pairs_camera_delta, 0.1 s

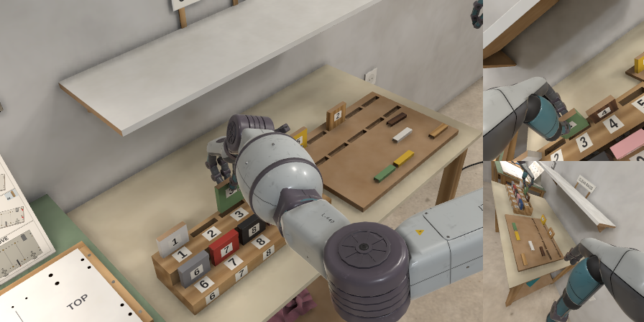R 787 -419 1573, 6 76 64, -99 -4 14, 119, tips 21 -14 152, 30 130 154, 6 130 155. L -33 48 1315, 3 76 65, 64 48 -60, 10, tips 21 -41 153, 29 -71 155, 6 -71 155. Base. Camera 1824, -7 -76 -64

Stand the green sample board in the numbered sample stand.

R: position x=+0 y=+0 z=+0 thumb thumb_x=+0 thumb_y=+0 thumb_z=+0 index index_x=+0 index_y=+0 index_z=+0 | L: position x=+1 y=+2 z=+3 rotation rx=+0.0 ry=-0.1 rz=+0.1 grip=-10 thumb thumb_x=+0 thumb_y=-16 thumb_z=-5 index index_x=+0 index_y=+10 index_z=-4 middle middle_x=+0 middle_y=+6 middle_z=-3
